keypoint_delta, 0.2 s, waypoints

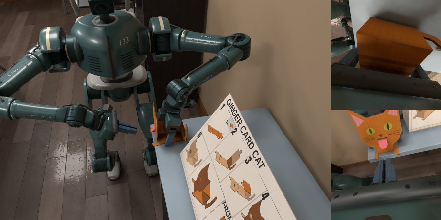R -132 739 682, 84 51 16, 18 0 -98, 5. L -15 783 704, -22 98 -4, 17 0 -99, 98. Base. Camera 799, -1 68 73, 100 2 0

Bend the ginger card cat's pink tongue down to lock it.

R473479495498505504499505495 L501470500500500500500501500
